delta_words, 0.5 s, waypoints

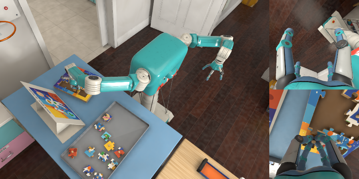R -381 1197 848, -1 100 1, 76 0 65, 7, tips 0 -11 123, 10 0 123, 0 9 123, -11 0 123. L 632 1066 917, 0 100 0, -65 0 -76, 126, tips 0 73 123, 73 0 123, 0 -73 123, -73 0 123. Base. Camera 1277, 4 82 58, 100 -5 0

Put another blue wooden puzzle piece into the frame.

R left 1 down 9 away 2 tipaway 0 close 7t500509495i489502494m500490494r511502494 L right 0
